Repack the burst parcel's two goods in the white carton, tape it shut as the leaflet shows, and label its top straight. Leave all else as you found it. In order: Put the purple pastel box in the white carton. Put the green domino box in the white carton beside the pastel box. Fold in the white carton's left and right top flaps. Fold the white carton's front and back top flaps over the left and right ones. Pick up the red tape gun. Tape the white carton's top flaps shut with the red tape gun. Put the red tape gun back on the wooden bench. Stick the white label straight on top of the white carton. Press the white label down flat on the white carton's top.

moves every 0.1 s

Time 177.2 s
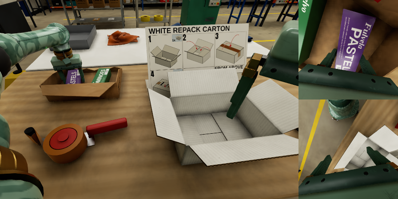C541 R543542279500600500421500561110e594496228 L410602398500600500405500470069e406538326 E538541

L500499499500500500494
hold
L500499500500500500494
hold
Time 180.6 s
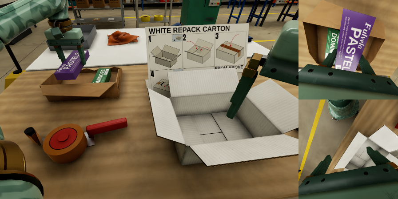C541 R543542279500600500421500561110e594496228 L426570384500600500400500496065e398534320 E538541

R499495499e499496499 L500494499e499494499
R499489498e497489496 L500488498e499489498
R499482497e495482494 L499481498501500499500e500484498
R499477498501500499500e493478493 L499476498e501481499
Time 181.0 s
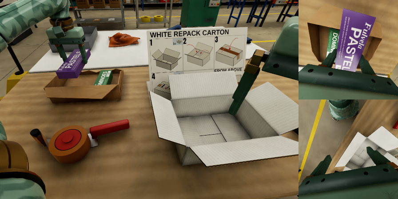C541 R545542281500600500421500561110e595497228 L427570386501600501400501496065e400535321 E538541

R499473499e492476493 L499472499e503480500
R500476499e493477493 L499475499e503480500
R501479499e494479494 L500478499e502479499
R500482499e495482495 L500481499e502481499
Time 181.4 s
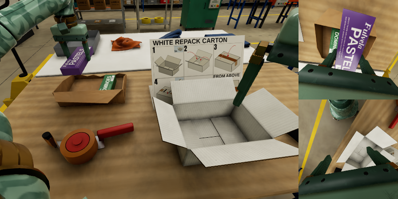C541 R547540284501600501421500561110e594495229 L430568389501600501400501496065e403535324 E538541

R500483499e496483496 L500482500e502483499
R500482499e495481496 L500481500e502481499
R500480499e495479495 L500479499e502479499
R500479499e494478495 L500477499e503479499
